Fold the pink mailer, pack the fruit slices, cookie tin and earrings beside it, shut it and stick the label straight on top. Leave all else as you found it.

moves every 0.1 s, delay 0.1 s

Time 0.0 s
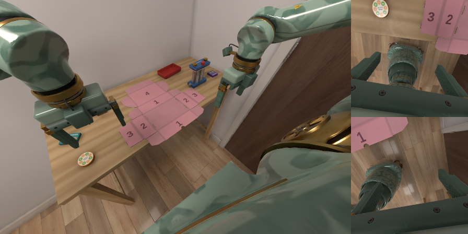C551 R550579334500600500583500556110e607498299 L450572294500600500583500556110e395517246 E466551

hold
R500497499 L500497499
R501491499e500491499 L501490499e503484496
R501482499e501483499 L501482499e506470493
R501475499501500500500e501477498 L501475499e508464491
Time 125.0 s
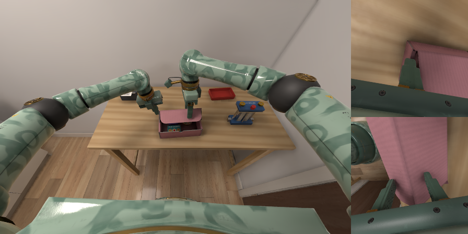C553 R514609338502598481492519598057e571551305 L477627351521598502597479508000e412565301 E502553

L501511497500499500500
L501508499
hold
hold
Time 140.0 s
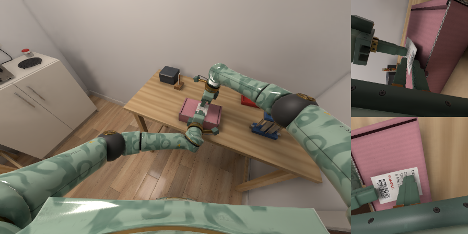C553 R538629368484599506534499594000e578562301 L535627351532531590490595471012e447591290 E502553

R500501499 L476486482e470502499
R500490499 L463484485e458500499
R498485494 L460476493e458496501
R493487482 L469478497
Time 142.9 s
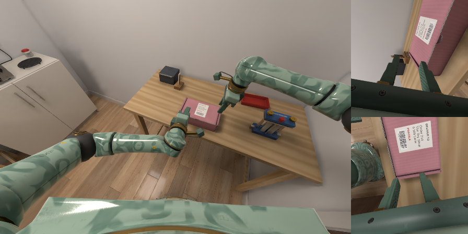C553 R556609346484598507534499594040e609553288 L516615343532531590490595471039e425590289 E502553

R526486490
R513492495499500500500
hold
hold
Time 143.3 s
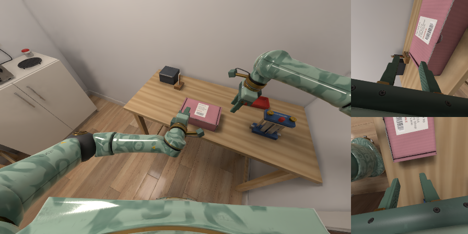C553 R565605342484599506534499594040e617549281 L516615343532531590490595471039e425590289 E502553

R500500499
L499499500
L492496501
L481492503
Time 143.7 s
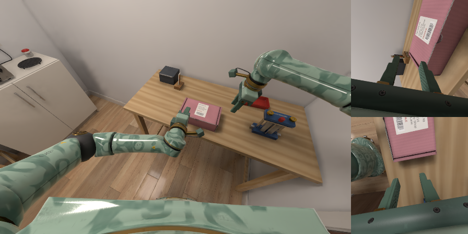C553 R565604342484599506534500594040e617549281 L516615343532531590490595471039e425590289 E502553

L466486506
L455481509e457480501
L451478510e453475499
L452479510e455474495
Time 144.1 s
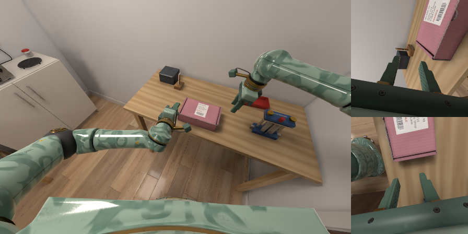C553 R565604342484599506534500594040e617549281 L501609346532531590490595471039e413585289 E502553

L461482508e464478494
L473488505
L488494502
L496497501
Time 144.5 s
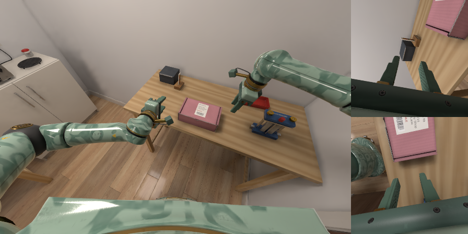C553 R565604342484599506534500594040e617549281 L487603349532531590490595471039e398576287 E502553

hold
hold
hold
hold
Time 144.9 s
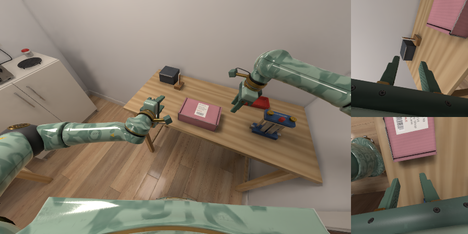C553 R565604342484599506534500594040e617549281 L486603350532531590490595471039e397576286 E502553

hold
hold
hold
hold
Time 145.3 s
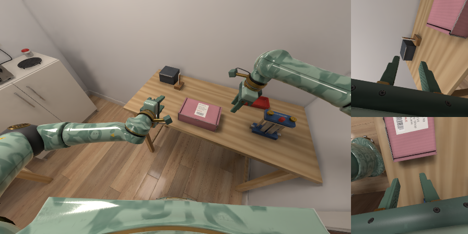C553 R565604342484599506534500594040e617549281 L486603349532531590490595471039e397576286 E502553

done
